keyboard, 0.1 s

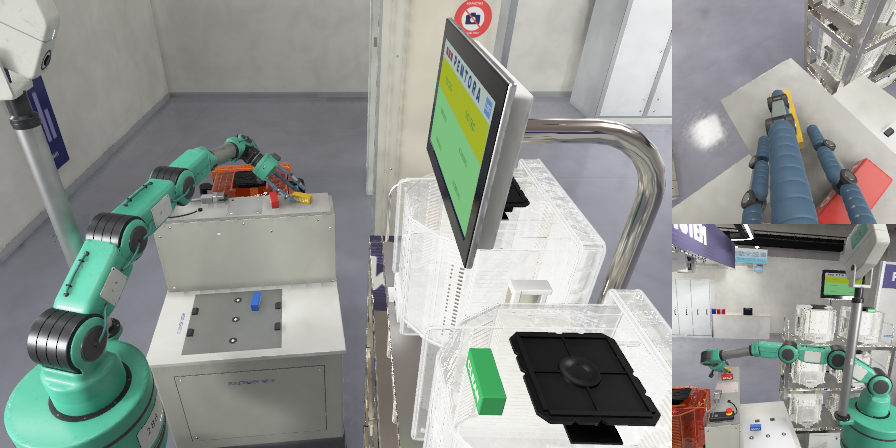R -168 951 1726, 77 59 -26, 0 -41 -91, 62. Camera 988, -1 54 84, 100 1 0

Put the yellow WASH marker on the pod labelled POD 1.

> x40
